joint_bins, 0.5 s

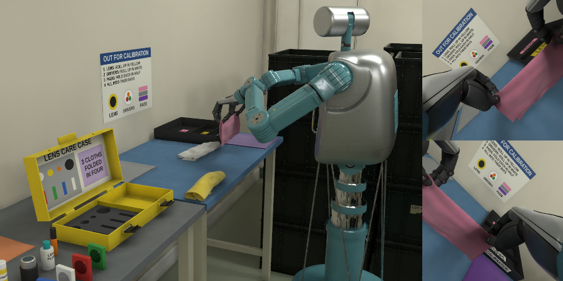R joints 80 34 -84 113 26 -79 78, 551 -93 994, 26 2 -97, 96 7 26, 1, tips 15 41 123, 18 58 125, 4 57 125. L joints 55 24 -54 113 13 -88 55, 550 87 994, 26 -1 -97, -96 6 -26, 0, tips 17 -43 122, 22 -57 125, 4 -56 124. Torso joints 325. Base. Camera -234 2010 1462, 38 -89 -26, -92 -40 1

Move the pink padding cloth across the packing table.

128 128 128 128 128 128 128 0 128 128 128 128 128 128 128 128 128 128 128 128 128 128 128 128 0 128 128 128 128 128 128 128 128 128 128 122 125 128
